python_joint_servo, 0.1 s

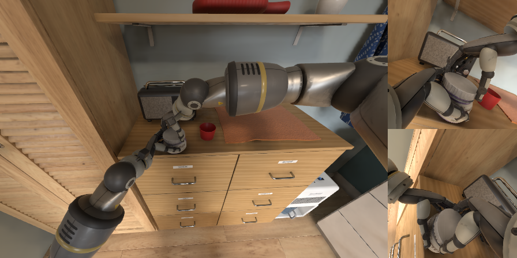R joints 119 26 -102 106 -107 52 -136, 597 51 64, 0 0 -100, 71 70 0, 72, tips 6 -2 104, 18 81 106, 5 83 105, -10 80 102, -23 78 91. L joints 25 24 -21 127 -161 42 -101, 596 50 32, 39 -86 -34, -92 -35 -17, 81, tips 14 1 105, 19 -114 89, 2 -89 105, -12 -86 101, -23 -79 90. Torso joints 203. Camera 240 -5 364, 79 -5 -61, -6 -100 0
right.servo_j([2.081, 0.462, -1.773, 1.858, -1.867, 0.907, -2.372])
right.gripper.move(0.072)
right.move_thumb(0.006, -0.002, 0.104)
right.move_index(0.018, 0.081, 0.106)
right.move_middle(0.005, 0.083, 0.105)
right.move_ring(-0.010, 0.080, 0.102)
right.move_little(-0.023, 0.078, 0.091)
left.servo_j([0.437, 0.423, -0.360, 2.214, -2.807, 0.730, -1.756])
left.gripper.move(0.081)
left.move_thumb(0.014, 0.001, 0.105)
left.move_index(0.019, -0.114, 0.089)
left.move_middle(0.002, -0.089, 0.105)
left.move_ring(-0.012, -0.086, 0.101)
left.move_little(-0.023, -0.079, 0.090)
torso.move(0.203)

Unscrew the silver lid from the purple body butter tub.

right.servo_j([2.057, 0.484, -1.754, 1.799, -1.659, 0.824, -2.781])
right.gripper.move(0.057)
right.move_thumb(0.011, 0.036, 0.101)
right.move_index(0.018, 0.061, 0.106)
right.move_middle(0.004, 0.072, 0.105)
right.move_ring(-0.010, 0.073, 0.102)
right.move_little(-0.024, 0.079, 0.091)
left.servo_j([0.438, 0.429, -0.360, 2.213, -2.799, 0.726, -1.757])
left.gripper.move(0.074)
left.move_thumb(0.012, -0.025, 0.105)
left.move_index(0.020, -0.113, 0.090)
left.move_middle(0.003, -0.071, 0.105)
left.move_ring(-0.010, -0.074, 0.103)
left.move_little(-0.024, -0.081, 0.090)
